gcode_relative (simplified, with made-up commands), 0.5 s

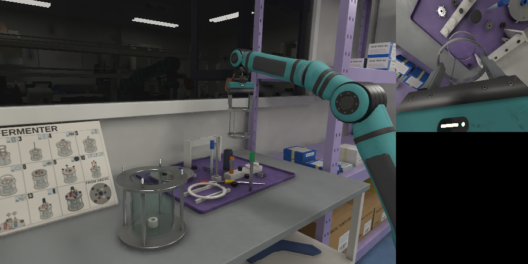R 877 -91 1090, 0 0 -100, 50 86 0, 82. Base. Camera 18 842 1212, 77 -61 -19, -62 -78 2

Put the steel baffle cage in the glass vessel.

G91 G1 X-100.7 Y91.6 Z15.8 A0.0 B0.2 C-3.4 S91.5
